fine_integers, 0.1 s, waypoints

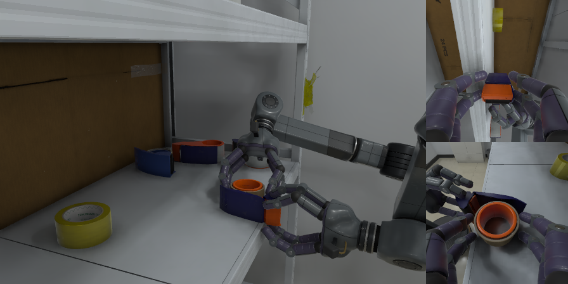R 684 -156 1008, -4 75 -66, 100 5 0, 90, tips 22 -55 176, 22 54 176, -22 55 176, -22 -55 176. L 602 -70 998, 99 -11 0, 0 0 100, 41, tips 22 32 175, 22 -29 175, -22 -37 177, -22 41 176. Camera 449 646 1359, 37 -89 -26, -92 -38 0
68431,-15603,100802,-16664,-17513,-7585,9012,2219,-5487,17594,2211,5444,17644,-2211,5462,17640,-2211,-5458,17621,60189,-6974,99841,12520,11296,11286,4124,2211,3161,17530,2211,-2883,17467,-2211,-3691,17657,-2211,4064,17635

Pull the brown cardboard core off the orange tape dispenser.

68459,-15654,100719,-16713,-17343,-7667,8919,2219,-5418,17537,2211,5487,17653,-2211,5507,17640,-2211,-5516,17621,60271,-7081,99781,12622,11274,11325,4955,2211,3442,17585,2211,-3451,17546,-2211,-3327,17568,-2211,2847,17548
